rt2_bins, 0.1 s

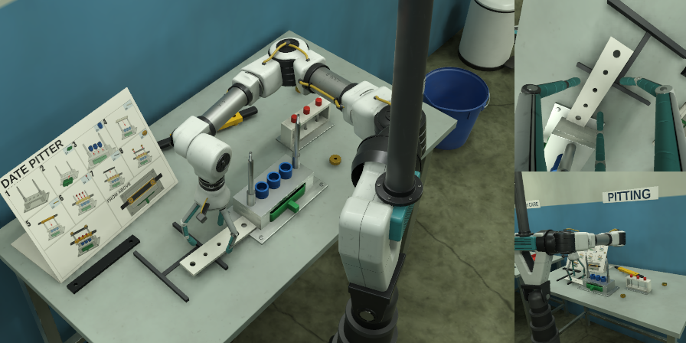R 426 -42 42, 1 2 -100, 93 -37 0, 89, tips 0 -51 199, 44 26 199, -44 25 199. Base. Camera -115 945 1503, 27 -62 -74, -92 -39 0

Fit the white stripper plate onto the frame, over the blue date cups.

0 128 128 125 128 128 128 124 128 128 128 128 128 128 128 128 128 128 128 128
